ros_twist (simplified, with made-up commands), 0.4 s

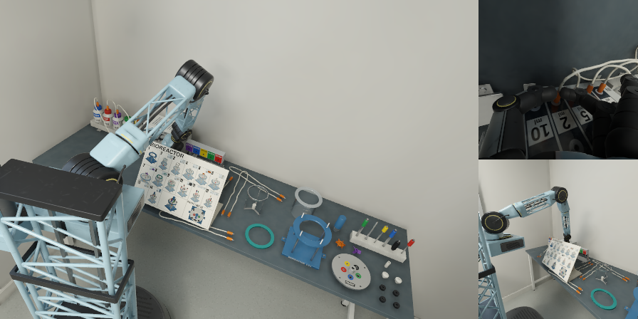R 784 -5 847, 28 35 -90, 9 92 39, 3, tips 0 -14 159, 30 115 164, 0 12 162, -30 116 164. Base. Camera -588 -432 2015, 78 1 -62, 15 -97 17

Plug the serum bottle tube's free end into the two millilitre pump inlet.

twist: {linear: {x: 0.003, y: -0.007, z: 0.017}, angular: {x: 0.01, y: 0.00, z: 0.01}}
gripper: {position: 0.000}
thumb: {thumb_x: 0.000, thumb_y: 0.006, thumb_z: -0.004}
index: {index_x: 0.000, index_y: -0.002, index_z: 0.002}
middle: {middle_x: 0.000, middle_y: -0.007, middle_z: -0.005}
ring: {ring_x: 0.000, ring_y: -0.002, ring_z: 0.002}
cmd_vel: {linear: {x: 0.000, y: 0.000}, angular: {z: 0.000}}
